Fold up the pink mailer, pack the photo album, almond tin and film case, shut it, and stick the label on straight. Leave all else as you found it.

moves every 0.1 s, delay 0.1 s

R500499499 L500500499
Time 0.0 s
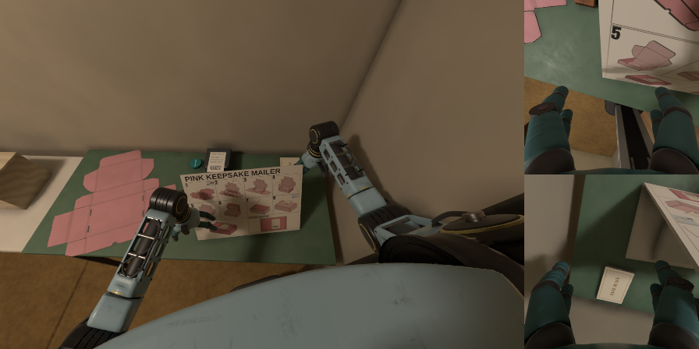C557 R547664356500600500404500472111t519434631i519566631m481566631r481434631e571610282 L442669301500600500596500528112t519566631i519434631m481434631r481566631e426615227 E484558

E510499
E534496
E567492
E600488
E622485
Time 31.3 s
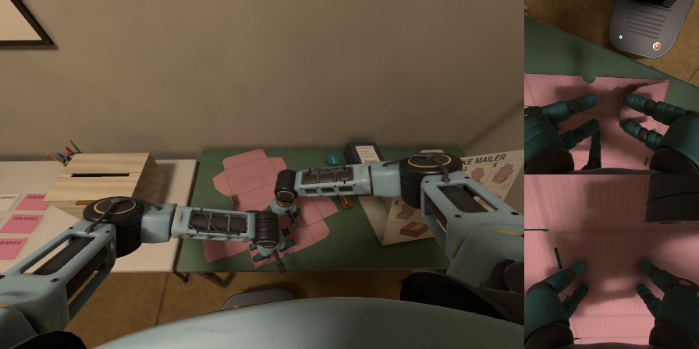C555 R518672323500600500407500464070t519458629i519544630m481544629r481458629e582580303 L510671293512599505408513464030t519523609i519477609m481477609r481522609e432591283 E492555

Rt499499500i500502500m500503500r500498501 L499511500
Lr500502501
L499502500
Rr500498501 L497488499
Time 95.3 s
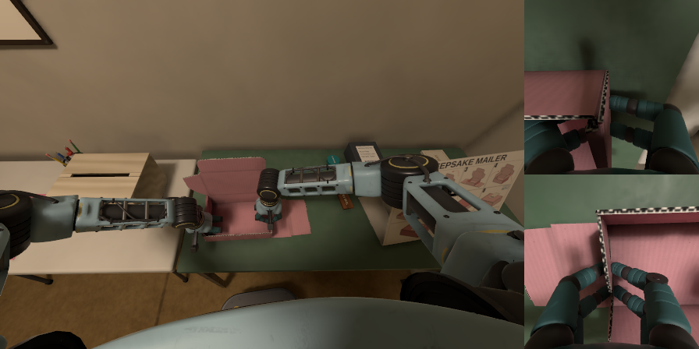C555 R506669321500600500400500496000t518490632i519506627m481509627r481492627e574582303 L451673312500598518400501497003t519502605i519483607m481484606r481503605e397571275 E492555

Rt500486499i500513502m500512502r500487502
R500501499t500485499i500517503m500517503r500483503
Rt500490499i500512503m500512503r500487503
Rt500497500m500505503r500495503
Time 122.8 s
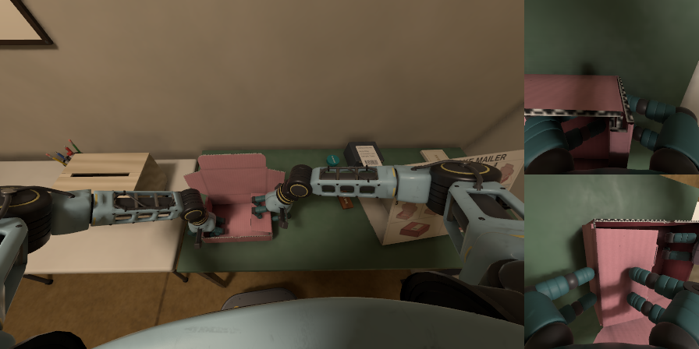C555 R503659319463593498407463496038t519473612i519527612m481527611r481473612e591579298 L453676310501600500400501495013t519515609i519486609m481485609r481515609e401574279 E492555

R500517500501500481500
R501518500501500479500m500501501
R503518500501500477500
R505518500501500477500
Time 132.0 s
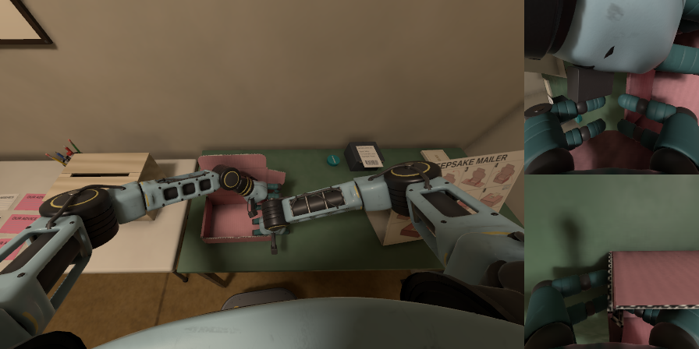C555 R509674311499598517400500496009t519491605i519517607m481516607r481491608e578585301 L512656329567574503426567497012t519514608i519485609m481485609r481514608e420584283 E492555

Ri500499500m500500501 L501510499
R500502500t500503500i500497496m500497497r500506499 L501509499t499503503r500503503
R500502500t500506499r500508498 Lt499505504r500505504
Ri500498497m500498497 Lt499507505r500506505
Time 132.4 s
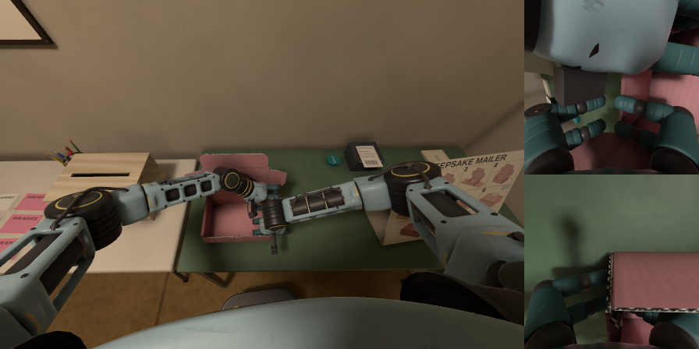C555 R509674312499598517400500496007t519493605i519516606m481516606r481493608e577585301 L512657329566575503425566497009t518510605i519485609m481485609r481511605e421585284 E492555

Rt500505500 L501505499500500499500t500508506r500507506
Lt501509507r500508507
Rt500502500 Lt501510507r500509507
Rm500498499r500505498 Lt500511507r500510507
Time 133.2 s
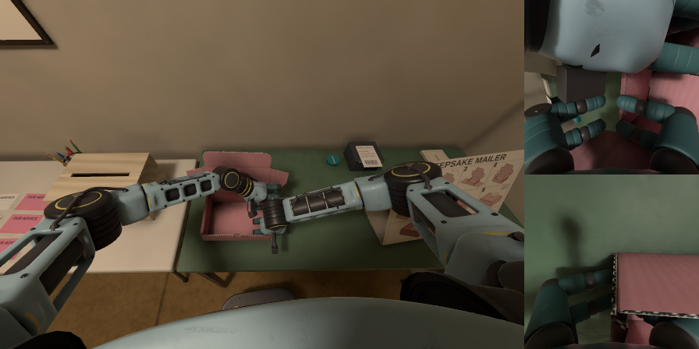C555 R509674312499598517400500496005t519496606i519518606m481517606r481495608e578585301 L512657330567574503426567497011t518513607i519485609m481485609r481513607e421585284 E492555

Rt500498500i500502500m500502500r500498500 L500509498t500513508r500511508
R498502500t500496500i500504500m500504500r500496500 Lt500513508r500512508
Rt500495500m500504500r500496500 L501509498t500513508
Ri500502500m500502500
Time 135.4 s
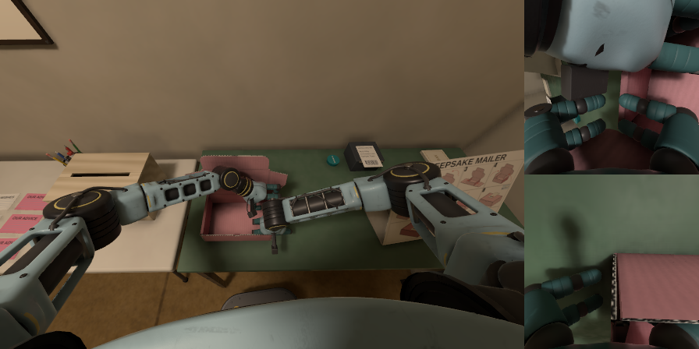C555 R509675312499598517400500496028t519480608i519525609m481521609r481480609e578585301 L511656329567575502425567497015t519516610i519485609m481485609r481517610e421585284 E492555

R500497500 L499503498r500511506
R500497500i500503501r500499500 L499499498r500510505
R500496500i500500499 L498494498t500510506r500508505
R500495500i500499499 L497487498t500508504r500506504e492491502
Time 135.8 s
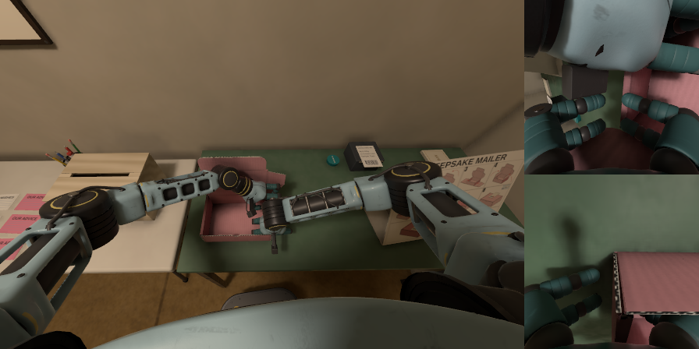C555 R509674311499598517400500496030t519479609i519526610m481521609r481479609e578585301 L511655329566575502425567497019t519521613i519485609m481485609r481521613e419584283 E492555

R500494500 L496481498t500505502r500503502
Ri500497499 L497482498t500497498r500493496
Ri500496500 L498489498t500491495r500491495
Lt500490495r500492495
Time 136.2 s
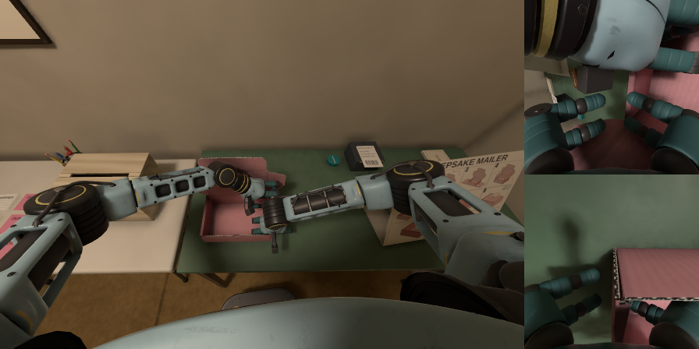C555 R509672311499598517400500496028t519479609i519523609m481521609r481479609e578584301 L510650328567574503426567497021t519522613i519485609m481485609r481520612e416581284 E492555

Lt500493496r500495497
hold
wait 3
R499500498
hold
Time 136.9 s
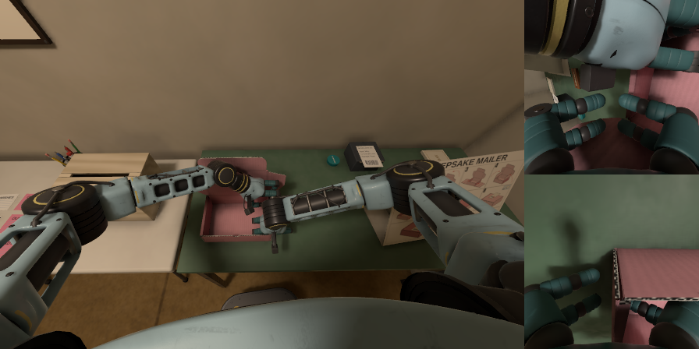C555 R509672311499598517400500496025t519479609i519521609m481521609r481479609e578584301 L510650328567574503426567497014t519515609i519485609m481485609r481515609e416581284 E492555

R499500498
hold
hold
Rt500491505i500509505m500509505r500491505 L482490491500500505500t500511501i500489501m500489501r500510501
R500499499t500485510i500517511m500516511r500484511 L465482483500501510500i500488502r500511501
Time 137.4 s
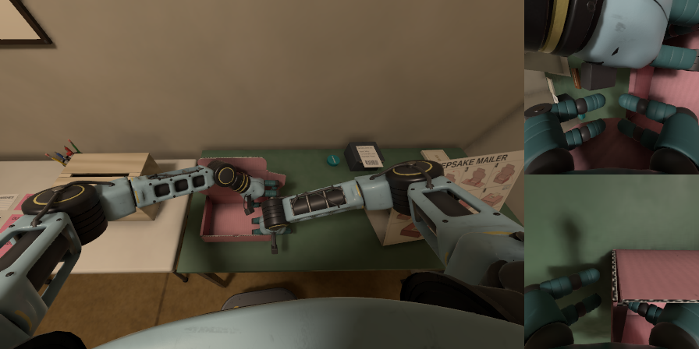C555 R509672311499598517400500496026t519479609i519521609m481521609r481479609e578584300 L510650328567574503426567497014t519515609i519485609m481485609r481515609e415580284 E492555

R500496499m500516510r500484510 L448477477499500515500m500490501r500510501
R500491499t500490507m500511507r500489507 L442477476498499518500e462463491
R500478499t500495503 L439478476498498520500e465462489
R500464499 L439480476498497522500e468462487
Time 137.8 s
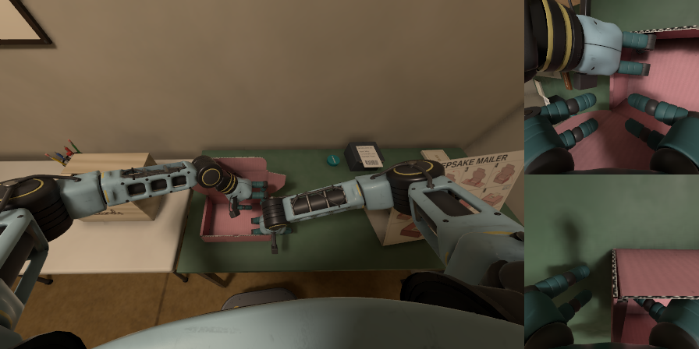C555 R509671311499598517400500496057t519464620i519537620m481537619r481463619e579583301 L493643322554584503416554496036t519526610i519474611m481475610r481526610e402568280 E492555

R501450499t500499500 L439481476497496523500
R503442500499500500500e513473508 L439483475497496523500
R515443502498501500500e522469504 L439485472497497521500
R529447505497501500500 L440488467498497520500
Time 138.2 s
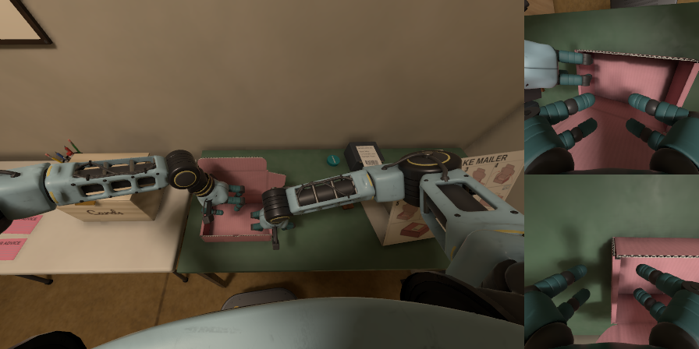C555 R510654311499599517400499496059t519462620i519538620m481538620r481462620e584575303 L472637314531595503405531491036t519526610i519474611m481474610r481526610e392558274 E492555

R545456507496502499500 L442491462498498518500
R555461508495502499500 L445494459498498517500
R560466509495503499500 L446496457498498516500
R562467511495503500500 L449497458498498515500
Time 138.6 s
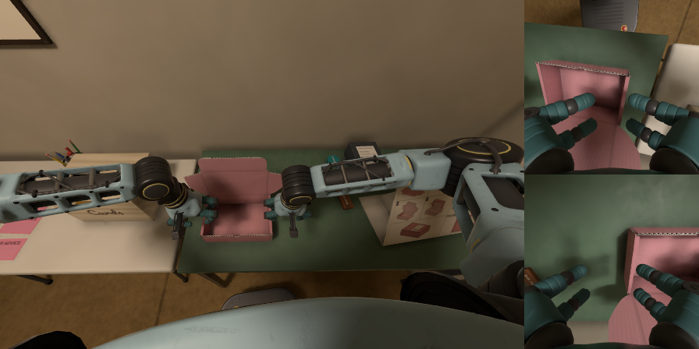C555 R524639313499599513400499498059t519462620i519538620m481538620r481462620e601565297 L452634301512599502401512488036t519526610i519474611m481474610r481526610e382554262 E492555

R562470514495503499500 L464498470498499511500
R563473518495503499500 L481499483
R562480526496503499500
R561486533496502500500
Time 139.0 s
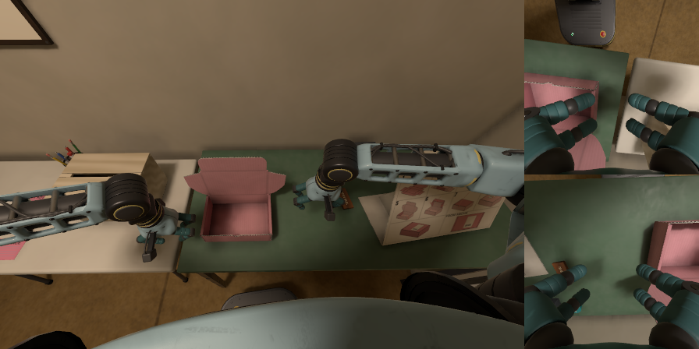C555 R542630318499600508400499500059t519462620i519538620m481538620r481462620e613559287 L441634293501600501401501487036t519526610i519474611m481474610r481526610e379553255 E492555

R559492539497502500500
R557494541497502499500
R555496542
R554496543498501499500
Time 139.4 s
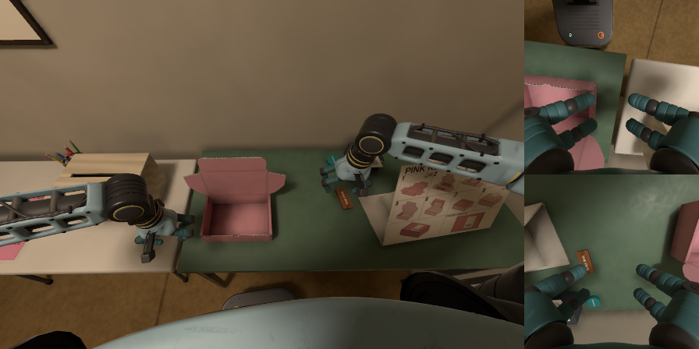C555 R564627332499600503400499503059t519462620i519538620m481538620r481462620e619555278 L440634292500600500401500487036t519526610i519474611m481474610r481526610e378553254 E492555

R555497544499501499500
R555497544498502499500e494497511
R555497543
R552496541499502499500
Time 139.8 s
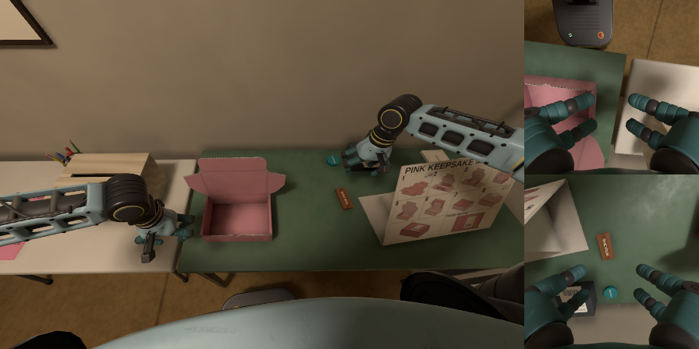C555 R583626346499600500400499505059t519462620i519538620m481538620r481462620e617555280 L440634292500600500401500487036t519526610i519474611m481474610r481526610e378553254 E492555

R537497528
R519498514
R505499504501500499500
hold
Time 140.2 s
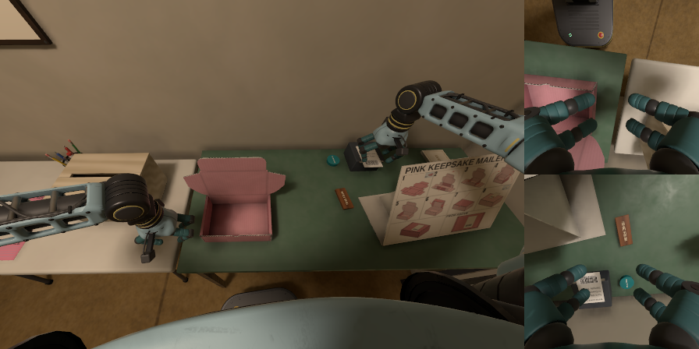C555 R594625355499600499400499506059t519462620i519538620m481538620r481462620e615555283 L440634292500600500401500487036t519526610i519474611m481474610r481526610e378553254 E492555

hold
hold
hold
hold
Rt500496503i500504503m500504503r500496503
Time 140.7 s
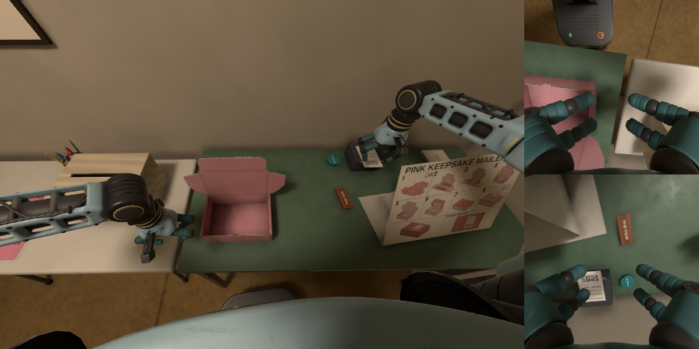C555 R594625356500600500400500506059t519462620i519538620m481538620r481462620e615555283 L440634292500600500401500487036t519526610i519474611m481474610r481526610e378553254 E492555

Rt500487509i500513509m500513509r500487509
Rt500480511i500520511m500520511r500480511
Rt500479508i500523508m500523508r500477508
Rt500487503i500515504m500515504r500485504
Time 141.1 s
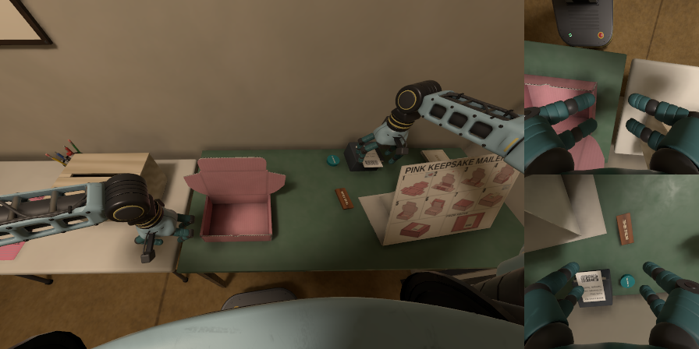C555 R594625356500600500400500506097t518443631i519556630m481556630r481444630e615555283 L440634292500600500401500487036t519526610i519474611m481474610r481526610e378553254 E492555

Rt500491500i500510501m500510501r500490501
Rm500505500r500495500
hold
hold
B500496500
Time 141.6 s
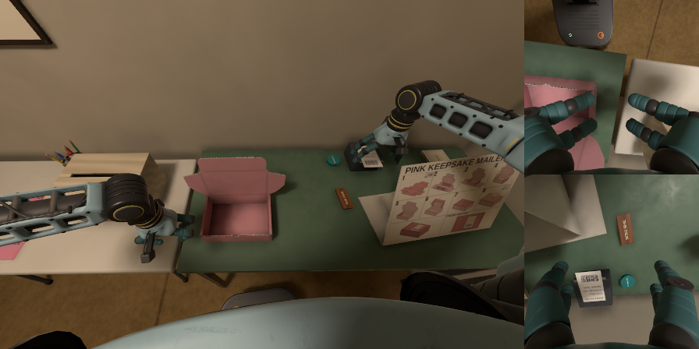C555 R594625356500600500400500506111t518434631i519566631m481566631r481434631e615555283 L440634292500600500401500487036t519526610i519474611m481474610r481526610e378553254 E492555

B500490501
B501482502
B501474503
B502467503
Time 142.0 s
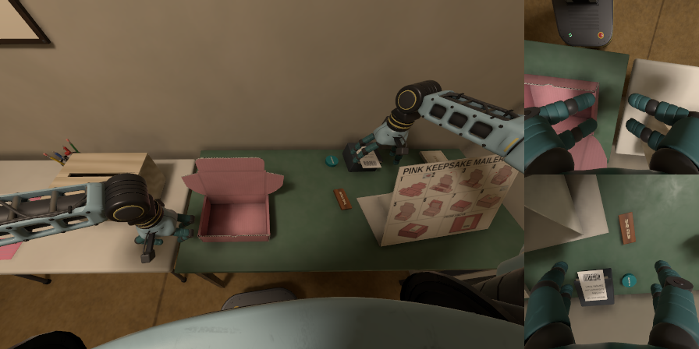C555 R595624356500600500400500506111t518434631i519566631m481566631r481434631e618555284 L441634292500600500401500487036t519526610i519474611m481474610r481526610e381553255 E492555

B502460504
B502454504
B502449505
L501499499 B502444506
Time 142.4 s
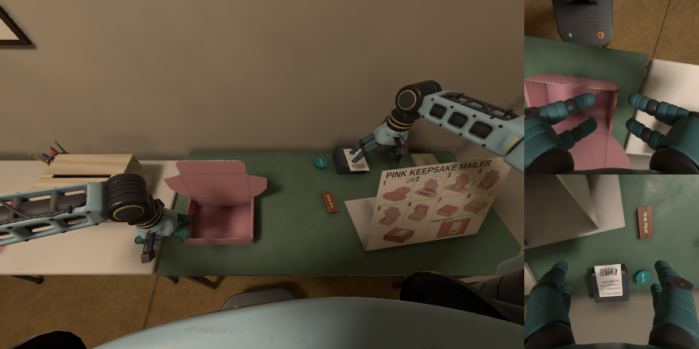C555 R595625356500600500400500506111t518434631i519566631m481566631r481434631e618555284 L440634292500600500401500487036t519526610i519474611m481474610r481526610e382553254 E492555

B503440506
B503437506
B503434506
B503433507
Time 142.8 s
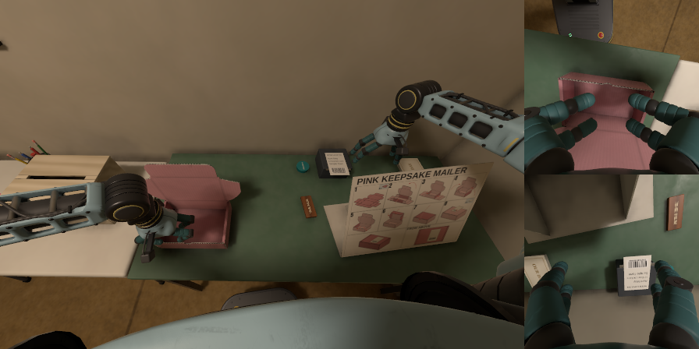C555 R595625356500600500400500506111t518434631i519566631m481566631r481434631e619555284 L440634292500600500401500487036t519526610i519474611m481474610r481526610e382553255 E492555

B503432507
B503433507
B503434506
B503436506
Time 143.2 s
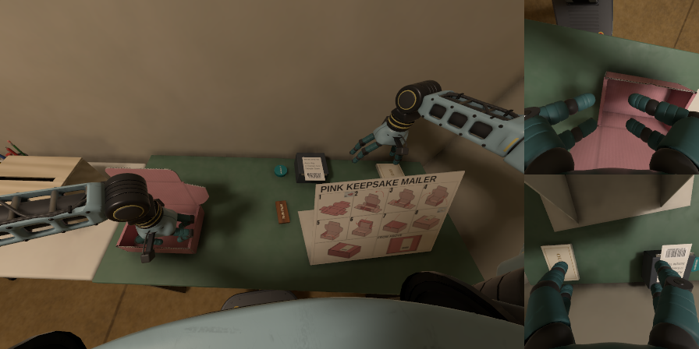C555 R594625356500600500400500506111t518434631i519566631m481566631r481434631e618555284 L440634292500600500401500487036t519526610i519474611m481474610r481526610e381553255 E492555

B503439506
B502443506
B502448505
B502453505
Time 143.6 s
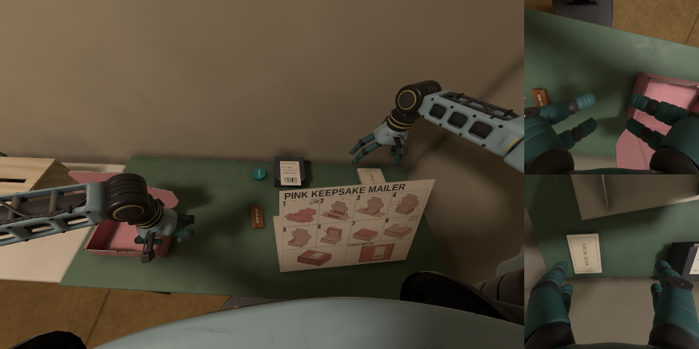C555 R594625356500600500400500506111t518434631i519566631m481566631r481434631e617555284 L440634292500600500401500487036t519526610i519474611m481474610r481526610e380553254 E492555

B502459504
B502466503
B501473502
B501480502
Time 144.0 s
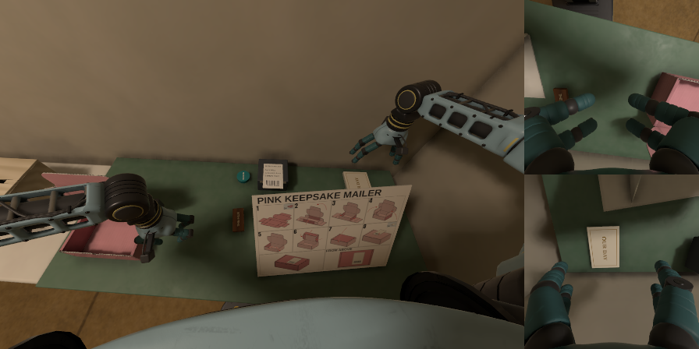C555 R594625356500600500400500506111t518434631i519566631m481566631r481434631e615555284 L439634292500600500401500487036t519526610i519474611m481474610r481526610e378553254 E492555

B500487502
hold
hold
hold
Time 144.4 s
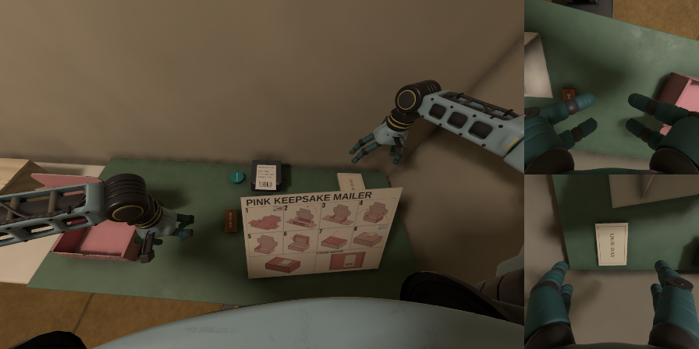C555 R594625356500600500400500506111t518434631i519566631m481566631r481434631e614555283 L439634292500600500401500487036t519526610i519474611m481474610r481526610e377553254 E492555

hold
R501500499
hold
hold
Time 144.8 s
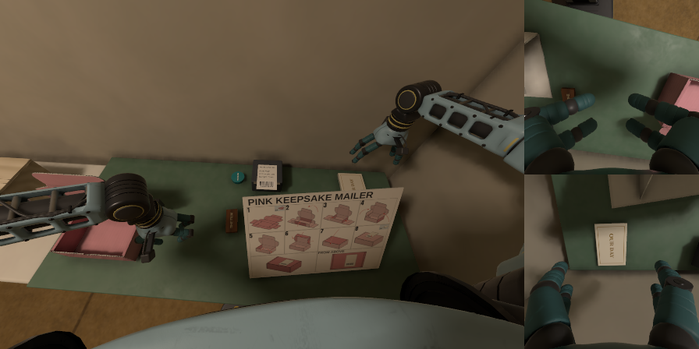C555 R595625356500600500400500506111t518434631i519566631m481566631r481434631e615555283 L440634292500600500401500487036t519526610i519474611m481474610r481526610e379553254 E492555

hold
hold
R499517497t500501500i500499500m500499500r500501500
R499535496
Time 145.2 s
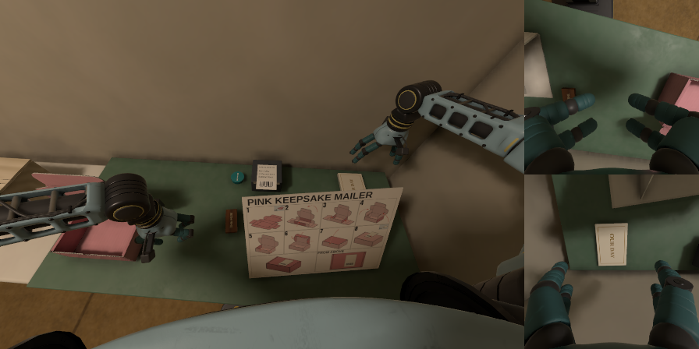C555 R595625356500600500400500506111t518434631i519566631m481566631r481434631e615555283 L440634292500600500401500487036t519526610i519474611m481474610r481526610e378553254 E492555

R499550495500499500500
R499553495
R499552495501499500500
R499548495
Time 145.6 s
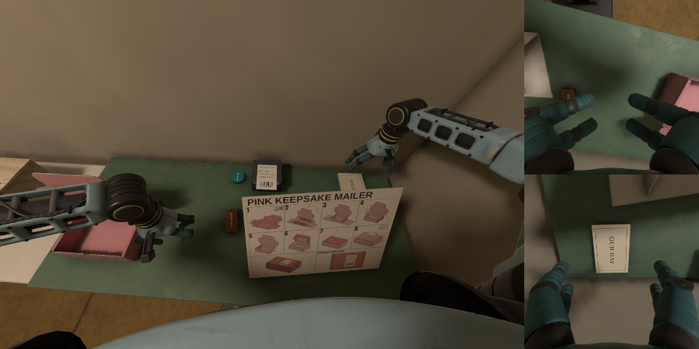C555 R594641355500600499400500505111t518435631i519565631m481565631r481435631e613561285 L440634292500600500401500487036t519526610i519474611m481474610r481526610e378553254 E492555

R499543496
R500537498
R500525499
R500513499
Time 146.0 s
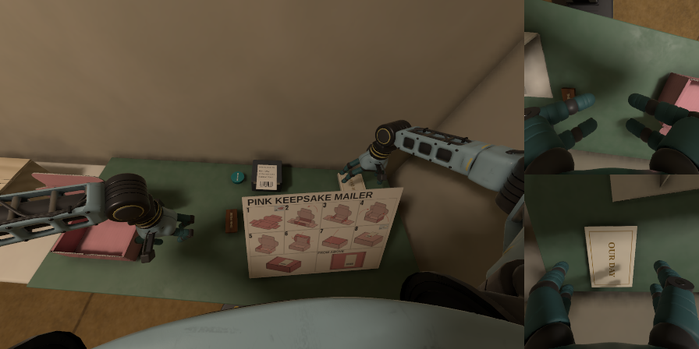C555 R594656354500600499400500505111t518435631i519565631m481565631r481435631e610566288 L440634292500600500401500487036t519526610i519474611m481474610r481526610e378553254 E492555

hold
hold
hold
hold
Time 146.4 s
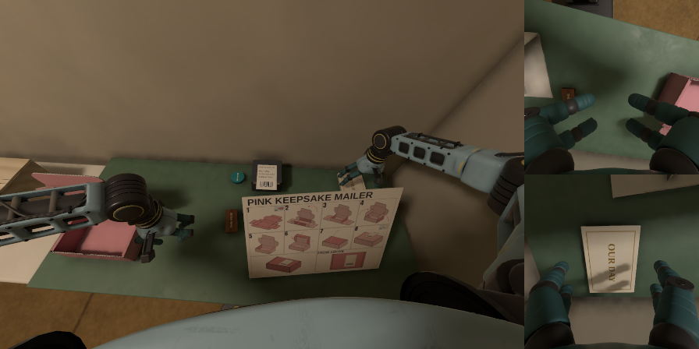C555 R594658354500600500400500505111t518435631i519565631m481565631r481435631e609566288 L440634292500600500401500487036t519526610i519474611m481474610r481526610e378553254 E492555

hold
hold
R499498499
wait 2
R500499499
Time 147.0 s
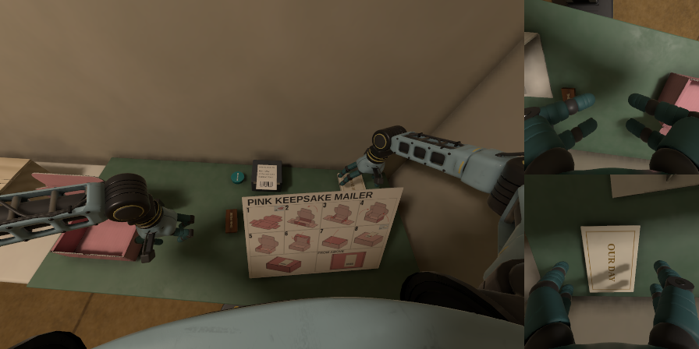C555 R594658354500600500400500505111t518435631i519565631m481565631r481435631e610566288 L440634292500600500401500487036t519526610i519474611m481474610r481526610e378553254 E492555

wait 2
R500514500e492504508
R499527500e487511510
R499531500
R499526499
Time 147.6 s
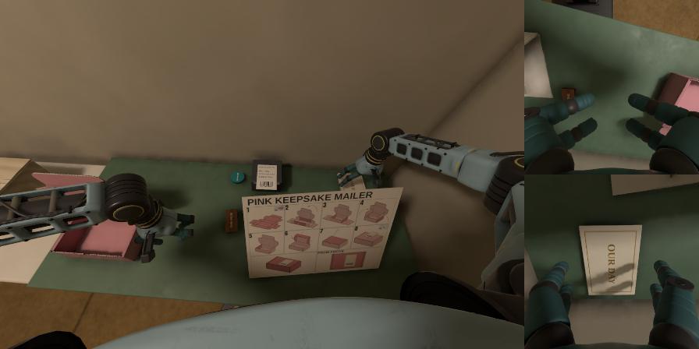C555 R594663354500600500400500505111t518435631i519565631m481565631r481435631e606569290 L440634292500600500401500487036t519526610i519474611m481474610r481526610e378553254 E492555

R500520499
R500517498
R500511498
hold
